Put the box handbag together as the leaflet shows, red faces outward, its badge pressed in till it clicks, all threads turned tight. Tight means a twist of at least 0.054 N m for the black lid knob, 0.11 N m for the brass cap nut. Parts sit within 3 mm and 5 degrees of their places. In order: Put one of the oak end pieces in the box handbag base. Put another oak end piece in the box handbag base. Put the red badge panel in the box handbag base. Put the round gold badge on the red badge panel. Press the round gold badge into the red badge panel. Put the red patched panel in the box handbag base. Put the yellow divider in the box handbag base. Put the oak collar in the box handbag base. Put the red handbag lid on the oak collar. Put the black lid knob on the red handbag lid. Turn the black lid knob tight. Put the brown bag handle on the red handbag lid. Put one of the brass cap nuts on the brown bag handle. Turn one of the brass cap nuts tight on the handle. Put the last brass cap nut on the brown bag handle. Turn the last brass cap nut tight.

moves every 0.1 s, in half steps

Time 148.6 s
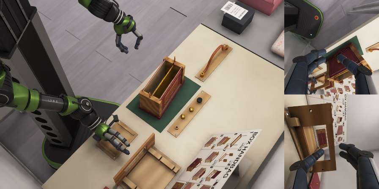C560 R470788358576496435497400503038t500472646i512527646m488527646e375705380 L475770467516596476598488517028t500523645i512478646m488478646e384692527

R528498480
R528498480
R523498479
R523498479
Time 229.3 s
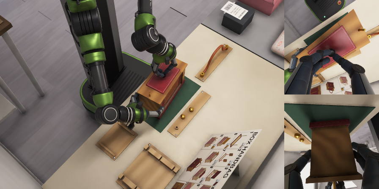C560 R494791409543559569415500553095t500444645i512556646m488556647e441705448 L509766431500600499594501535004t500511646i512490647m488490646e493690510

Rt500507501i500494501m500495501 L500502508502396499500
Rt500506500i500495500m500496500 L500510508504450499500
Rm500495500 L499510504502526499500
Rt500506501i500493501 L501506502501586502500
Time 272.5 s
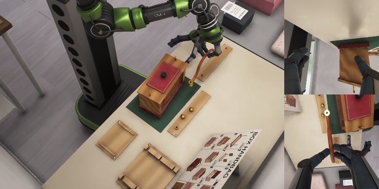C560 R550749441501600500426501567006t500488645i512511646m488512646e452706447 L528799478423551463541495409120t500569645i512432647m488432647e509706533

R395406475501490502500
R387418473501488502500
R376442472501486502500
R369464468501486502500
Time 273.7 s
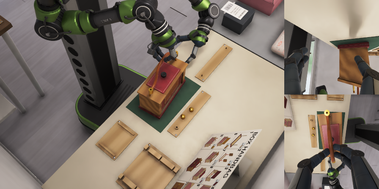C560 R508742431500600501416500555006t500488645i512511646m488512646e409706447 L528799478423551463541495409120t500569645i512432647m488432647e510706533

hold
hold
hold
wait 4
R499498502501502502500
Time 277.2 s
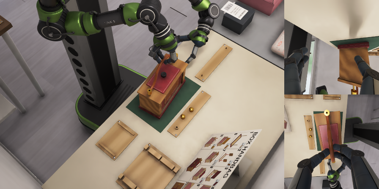C560 R508746432496600503418495557006t500488645i512511646m488512646e412707447 L528799478423551463541495409120t500569645i512432647m488432647e509706533

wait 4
R499510502
R501522502
R499526502
R498520501
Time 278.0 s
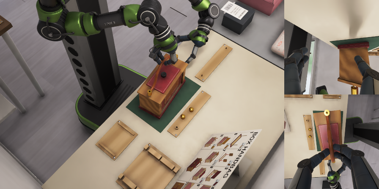C560 R509749432496600503418495558006t500488645i512511646m488512646e411707447 L528799478423551463541495409120t500569645i512432647m488432647e509706533

R498516501
R498512501
hold
hold
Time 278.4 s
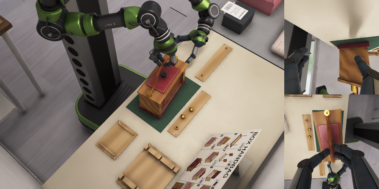C560 R509752432496600503418495557006t500488645i512511646m488512646e411707447 L528799478423551463541495409120t500569645i512432647m488432647e509706533

hold
R498500501502498499500t500506498i500493497m500495498
Rt500502499i500498499m500498499
Rt500499500i500501500m500501500
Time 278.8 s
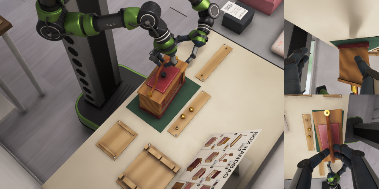C560 R509752432496600503418495557007t500488645i512512647m488513646e411707447 L528799478423551463541495409120t500569645i512432647m488432647e509706533

R499500502500500500500t500498500i500502500m500502500
Rt500497500i500503500m500503500
Rt500496500i500504500m500504500
R498498501t500494500i500506500m500505500
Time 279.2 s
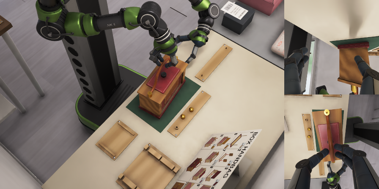C560 R509752432496600503418495557015t500484645i512515647m488516646e411707447 L528799478423551463541495409120t500569645i512432647m488432647e509706533

Rt500495500i500505500
Rt500496500m500503500
Ri500502500
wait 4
R498494501
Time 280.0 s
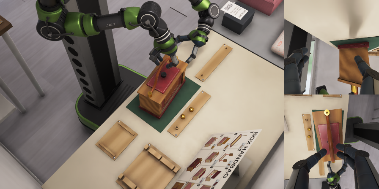C560 R509752432496600503418495557024t500479645i512520647m488520646e411707447 L528799478423551463541495409120t500569645i512432647m488432647e509706533

R498480501
R500464500500502500500
R503446497499510498500
R510436491498522499500
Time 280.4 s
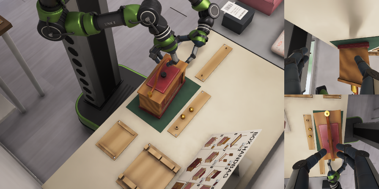C560 R509747432497600503419495558024t500479645i512520647m488520646e412707447 L528799478423551463541495409120t500569645i512432647m488432647e509706533

R529438477498542499500
R552454463498560501500
R575486448498570499500
R587520438496570499500
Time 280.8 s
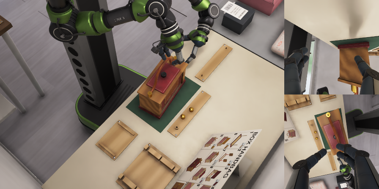C560 R514740428498600503434496575024t500479645i512520647m488520646e424709446 L528799478423551463541495409120t500569645i512432647m488432647e509706533

R585556439496564499500
R578580443496556499500
R564600453498548499500
R551612461498540499500
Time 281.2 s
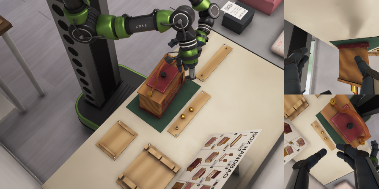C560 R530751417499600502468498595024t500479645i512520647m488520646e440708444 L529799478423551463541495409120t500569645i512432647m488432647e509706533

R541622470498536499500
R532628474498532499500
R526630480498528499500
R519632486498526499500
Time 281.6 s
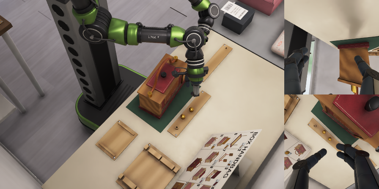C560 R536769413499600502485498599024t500479645i512520647m488520646e450707443 L528799478423552463541495409120t500569645i512432647m488432647e509706533

R512632490498524499500
R507626494498522499500
R505610496498518499500
R503588497499514498500
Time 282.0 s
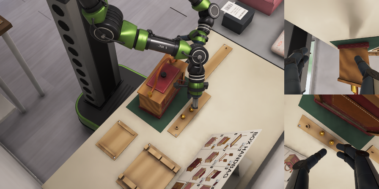C560 R539793411499600500500500600024t500479645i512520647m488520646e460704441 L529799478423551463541495409120t500569645i512432647m488432647e509706533

R500554500499510498500
R498526499
hold
hold
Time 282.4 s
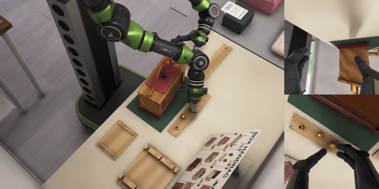C560 R539800410500600500504500600024t500479645i512520647m488520646e465702440 L529799478423551463541495409120t500569645i512432647m488432647e509706533

hold
hold
hold
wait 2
R498512501
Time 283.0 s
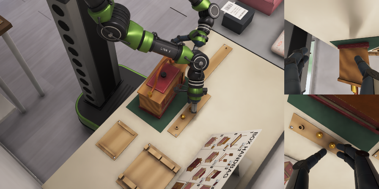C560 R539800410500600500504500600024t500479645i512520647m488520646e465702440 L529799478423551463541495409120t500569645i512432647m488432647e509706533

R498524501500498500500
R498532501
R498534501
R498534499
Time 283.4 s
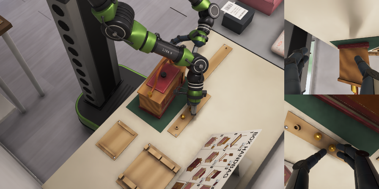C560 R539805410500600500503500600024t500479645i512520647m488520646e469700439 L529799478423551463541495409120t500569645i512432647m488432647e509706533

R498530501
R498520501
hold
hold
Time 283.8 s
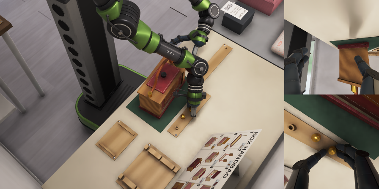C560 R539809410500600500504500600024t500479645i512520647m488520646e474698439 L529799478423551463541495409120t500569645i512432647m488432647e509706533

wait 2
Rt500504500i500496500m500497500
Ri500495500m500496500
Rt500504500i500495500
Rt500504500i500495500m500496500
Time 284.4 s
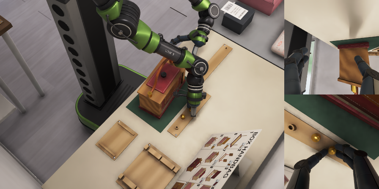C560 R539809410500600500504500600018t500482645i512517647m488517646e474698439 L529799478423551463541495409120t500569645i512432647m488432647e509706533

Rt500504500i500495500m500496500
Rt500504500i500495500m500496500
Rt500499500i500500499m500496500
Rt500501499i500498499m500501500
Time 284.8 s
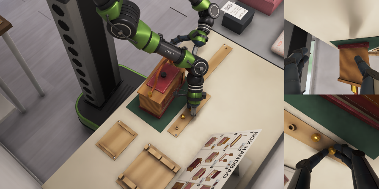C560 R539808410500600500504500600012t500484646i512514647m488514646e474698439 L528799478423551463541495409120t500569645i512432647m488432647e509706533

Rt500505498i500496498m500498499
Rt500508497i500493498m500496498
Rt500509497i500492498m500494498
hold
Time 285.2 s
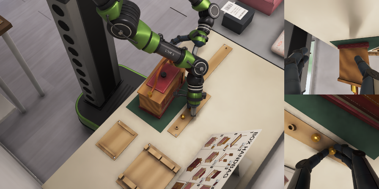C560 R539809410500600500504500600010t500485645i512513647m488513646e474698439 L529799478423551463541495409120t500569645i512432647m488432647e509706533

hold
R498488499i500492497 L486488510501500510500
R498474499 L473474522502498520500
R503456497499504498500 L453456540504498536500
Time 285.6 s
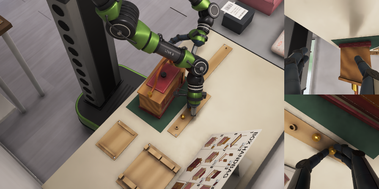C560 R539807410500600500504500600010t500486645i512513647m488513646e472699439 L527797480421548463541497409120t500569645i512432647m488432647e508707533

R507444496500508500500 L438442555503498549500
R511442495500510500500 L428434564503498557500
R513450494500510500500 L427432566504498559500
R509466495500508500500 L437440557504498553500
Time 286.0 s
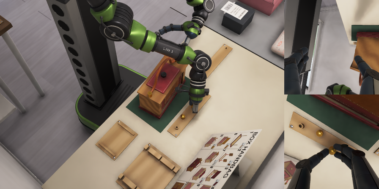C560 R541800410500600500508500600010t500486645i512513647m488513646e468701439 L518788488412528462542509410120t500569645i512432647m488432647e501708537

L450452543503498541500
L468470526503500526500
L483484513
hold
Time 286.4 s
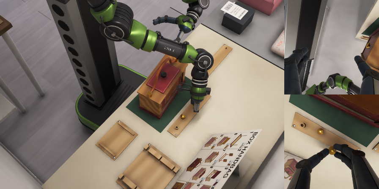C560 R542797409500600500510500599010t500486645i512513647m488513646e468701439 L510780495408508461540521411120t500569645i512432647m488432647e496709538

hold
hold
hold
B499494504
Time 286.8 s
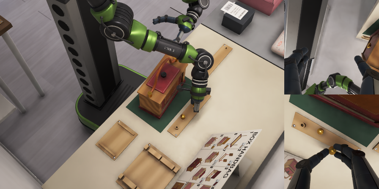C560 R542797409500600500510500599010t500486645i512513647m488513646e468701439 L510780495408508462539521410120t500569645i512432647m488432647e496709538

B498484510
B496472517
B495461522
B494452528
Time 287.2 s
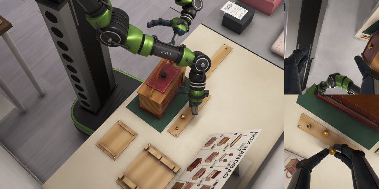C560 R539797405500600500505500600010t500486645i512513647m488513646e463701432 L502780489410508456544521413120t500569645i512432647m488432647e487709532

B493445533
B492439536
B492435538
B493435539
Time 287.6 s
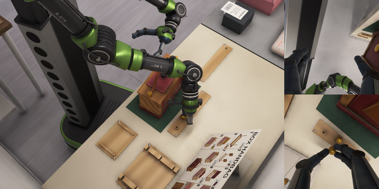C560 R532796394500600500494500600010t500486645i512513647m488513646e455701414 L486780474416508447554521418120t500569645i512432647m488432647e468709516

B493436538
B493439536
B493444533
B494452529
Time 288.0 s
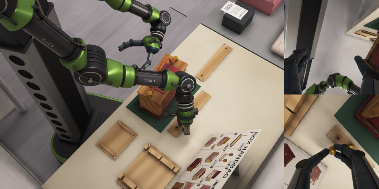C560 R528797385500600500484500599010t500486645i512513647m488513646e449701395 L475780459421508439561521424120t500569645i512432647m488432647e450708498

B495461524
B496471518
B497482511
hold
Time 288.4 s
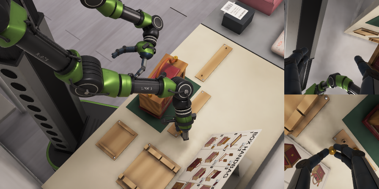C560 R525797379500600501479500598010t500486645i512513647m488513646e446700385 L468780450425508435565521427120t500569645i512432647m488432647e442708488

hold
B500500500
hold
hold
